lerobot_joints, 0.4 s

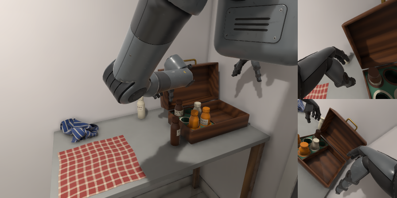R joints -43 21 15 142 32 -65 -3, 321 -390 270, 0 0 -100, 100 0 0, 96, tips 17 -13 122, 29 106 124, 6 107 125, -18 107 121. L joints 35 18 -71 86 -1 -66 93, 538 -75 177, 5 -18 -98, -99 -9 -4, 59, tips 16 -9 123, 27 -84 125, 6 -84 125, -16 -84 121. Torso joints 885. Camera -133 461 537, 77 -50 -40, -56 -83 -3
{"right_j1.pos": -42.6, "right_j2.pos": 20.6, "right_j3.pos": 14.8, "right_j4.pos": 142.3, "right_j5.pos": 32.0, "right_j6.pos": -65.3, "right_j7.pos": -3.0, "right_grip.pos": 100, "right_thumb_x.pos": 16.8, "right_thumb_y.pos": -12.7, "right_thumb_z.pos": 121.9, "right_index_x.pos": 29.1, "right_index_y.pos": 105.9, "right_index_z.pos": 123.5, "right_middle_x.pos": 5.6, "right_middle_y.pos": 107.0, "right_middle_z.pos": 124.6, "right_ring_x.pos": -18.0, "right_ring_y.pos": 106.8, "right_ring_z.pos": 121.1, "left_j1.pos": 34.6, "left_j2.pos": 18.1, "left_j3.pos": -71.3, "left_j4.pos": 86.4, "left_j5.pos": -1.1, "left_j6.pos": -65.8, "left_j7.pos": 92.6, "left_grip.pos": 61, "left_thumb_x.pos": 16.5, "left_thumb_y.pos": -8.9, "left_thumb_z.pos": 123.3, "left_index_x.pos": 26.9, "left_index_y.pos": -83.9, "left_index_z.pos": 124.6, "left_middle_x.pos": 5.6, "left_middle_y.pos": -84.1, "left_middle_z.pos": 124.7, "left_ring_x.pos": -15.9, "left_ring_y.pos": -84.2, "left_ring_z.pos": 121.0, "t1.pos": 885.1}

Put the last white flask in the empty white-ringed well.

{"right_j1.pos": -42.6, "right_j2.pos": 20.6, "right_j3.pos": 14.8, "right_j4.pos": 142.3, "right_j5.pos": 32.0, "right_j6.pos": -65.3, "right_j7.pos": -3.0, "right_grip.pos": 100, "right_thumb_x.pos": 16.8, "right_thumb_y.pos": -12.7, "right_thumb_z.pos": 121.9, "right_index_x.pos": 29.1, "right_index_y.pos": 105.9, "right_index_z.pos": 123.5, "right_middle_x.pos": 5.6, "right_middle_y.pos": 107.0, "right_middle_z.pos": 124.6, "right_ring_x.pos": -18.0, "right_ring_y.pos": 106.8, "right_ring_z.pos": 121.1, "left_j1.pos": 40.5, "left_j2.pos": 13.7, "left_j3.pos": -65.1, "left_j4.pos": 67.3, "left_j5.pos": 3.9, "left_j6.pos": -54.2, "left_j7.pos": 95.9, "left_grip.pos": 61, "left_thumb_x.pos": 16.6, "left_thumb_y.pos": -9.7, "left_thumb_z.pos": 123.3, "left_index_x.pos": 27.0, "left_index_y.pos": -84.3, "left_index_z.pos": 124.3, "left_middle_x.pos": 5.6, "left_middle_y.pos": -84.0, "left_middle_z.pos": 124.9, "left_ring_x.pos": -15.9, "left_ring_y.pos": -84.3, "left_ring_z.pos": 120.9, "t1.pos": 885.1}
